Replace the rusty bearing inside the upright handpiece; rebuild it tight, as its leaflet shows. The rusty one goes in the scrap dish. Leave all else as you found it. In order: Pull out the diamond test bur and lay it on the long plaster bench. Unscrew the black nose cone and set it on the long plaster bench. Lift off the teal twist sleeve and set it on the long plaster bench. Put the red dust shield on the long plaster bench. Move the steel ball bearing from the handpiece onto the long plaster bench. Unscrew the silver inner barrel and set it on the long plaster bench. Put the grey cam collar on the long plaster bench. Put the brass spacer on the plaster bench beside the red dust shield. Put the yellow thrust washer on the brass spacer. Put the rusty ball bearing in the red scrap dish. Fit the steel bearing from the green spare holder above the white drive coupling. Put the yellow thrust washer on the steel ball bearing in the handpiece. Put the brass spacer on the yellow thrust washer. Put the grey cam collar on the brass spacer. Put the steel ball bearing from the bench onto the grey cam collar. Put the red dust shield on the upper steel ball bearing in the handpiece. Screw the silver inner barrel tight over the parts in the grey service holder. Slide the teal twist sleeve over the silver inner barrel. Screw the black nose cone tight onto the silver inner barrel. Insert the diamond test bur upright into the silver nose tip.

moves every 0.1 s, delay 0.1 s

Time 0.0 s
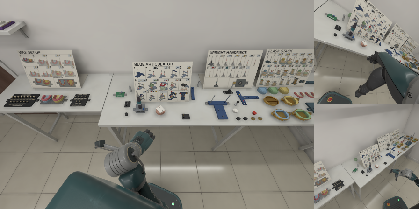C553 R480644294500600500535500594096t515488623i521606624m504606625r487607622l472604602e518637216 E521553

hold
B501503502
B505511508
B511521517
R497501502 B516532526
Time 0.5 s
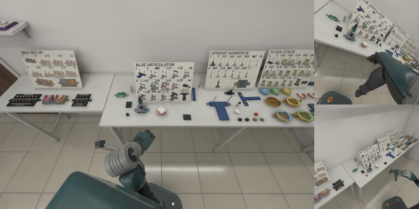C553 R479644294500600500535500594096t515488623i521606624m504606625r487607622l472604602e517637218 E521553

B519542533
B522550538
B525555542
B527558546
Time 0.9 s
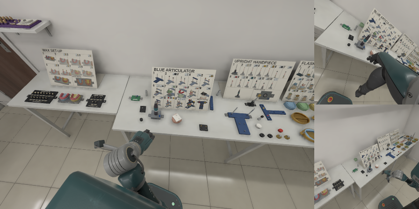C553 R479644294500600500535500594096t515488623i521606624m504606625r487607622l472604602e520637214 E521553

B527559547
B526559547
B525557545
B524553542
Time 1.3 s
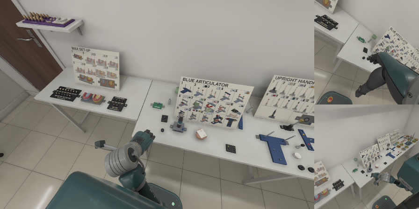C553 R480644294500600499535501594096t515488623i521606624m504606625r487607622l472604602e518637216 E521553

B521546536
B518538530
B513528523
B509518515
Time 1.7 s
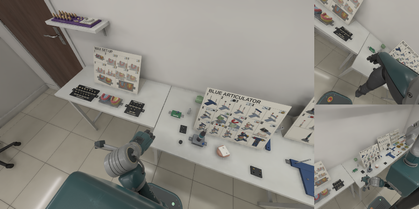C553 R480644293500600499535501594096t515488623i521606624m504606625r487607622l472604602e520637214 E521553

B504508506
hold
hold
hold
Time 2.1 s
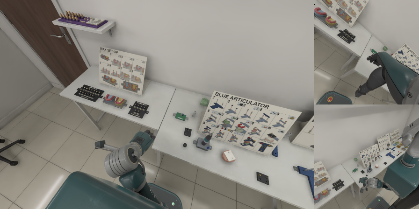C553 R480644293500600499535500594096t515488623i521606624m504606625r487607622l472604602e518637216 E521553

hold
hold
E493499
E470495
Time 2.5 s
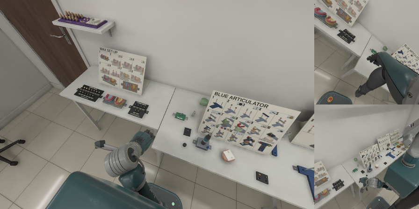C553 R480644294500600499535500594096t515488623i521606624m504606625r487607622l472604602e518637216 E521553

E439490
E414485
E407484
E423487
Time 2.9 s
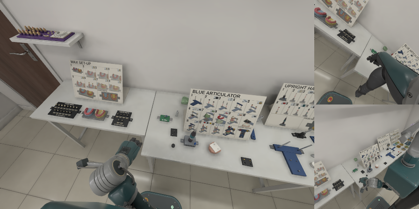C550 R461645284500600500506500600096t515488623i521606624m504606625r487607622l472604602e521638222 E504550

hold
hold
hold
hold
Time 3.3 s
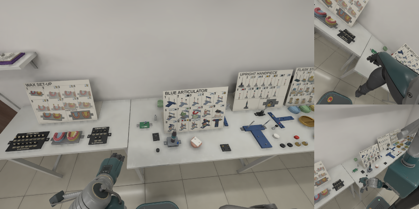C549 R453645277500600500490500599096t515488623i521606624m504606625r487607622l472604602e522638225 E495549

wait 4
R500502501500499499500
R501504503500497498500
R502506505499494498500e507502511
R504509508499492497500e510503516
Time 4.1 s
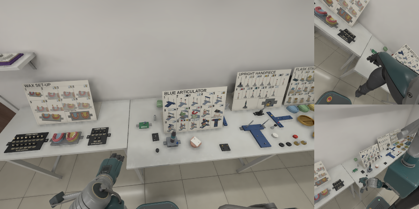C549 R453646278502600500487501599096t515488623i521606624m504606625r487607622l472604602e523639226 E494549

R506511512499490495500e512504520
R508514515499488493500e515503525
R510515518499486493500e518502530
R513515523498484492500e521501534
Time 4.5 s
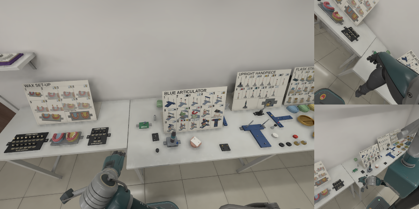C549 R456651282509600499473504596096t515488623i521606624m504606625r487607622l472604602e528640234 E494549

R517513527497483492500e523499538
R520511531497482491500e525496541
R523508536497482491500e527492544
R527504539497482491500e530488546
